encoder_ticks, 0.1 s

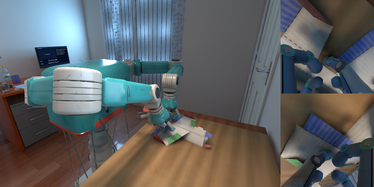R joints 103 39 -93 111 84 -47 31, 424 19 840, 18 40 -90, 36 82 44, 3, tips 0 3 122, 19 0 91, 0 19 91, -20 0 91. L joints 84 50 -73 116 89 -87 -22, 398 141 820, 0 0 -100, 27 96 0, 6, tips 0 -1 122, 19 0 91, 0 -20 91, -19 0 91. Torso joints 319. Base. Camera 615 -522 1220, -48 81 -34, 87 50 -3
3225,2490,994,3307,3002,1508,2405,3,0,3,122,19,0,91,0,19,91,-20,0,91,3002,2617,1218,3372,3055,1057,1796,6,0,-1,122,19,0,91,0,-20,91,-19,0,91,319,0,0,2048

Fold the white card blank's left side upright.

3219,2477,984,3296,3000,1505,2405,33,0,-26,132,20,0,91,0,20,91,-20,0,91,3003,2609,1215,3373,3052,1057,1810,7,0,1,124,19,0,91,0,-20,92,-19,0,91,318,0,0,2048
